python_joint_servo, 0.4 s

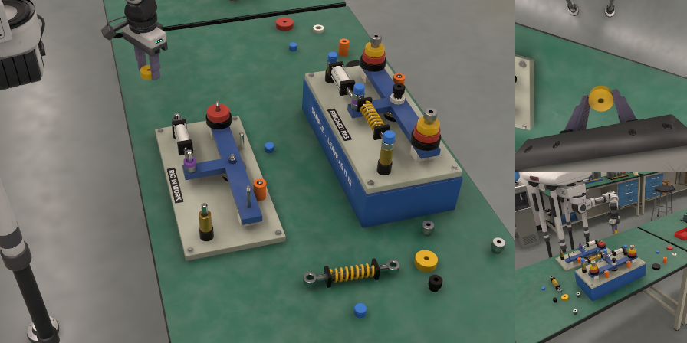R joints -85 89 83 137 86 95 113, 553 95 875, 0 1 -100, -26 97 0, 41. Torso joints 582. Base. Camera 87 -1273 1837, 36 64 -67, 87 -49 -1
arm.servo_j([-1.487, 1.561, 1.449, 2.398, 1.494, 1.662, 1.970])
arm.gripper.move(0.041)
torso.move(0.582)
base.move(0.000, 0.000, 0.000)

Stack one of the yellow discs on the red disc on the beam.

arm.servo_j([-1.193, 1.602, 1.390, 2.407, 1.415, 1.672, 1.855])
arm.gripper.move(0.002)
torso.move(0.590)
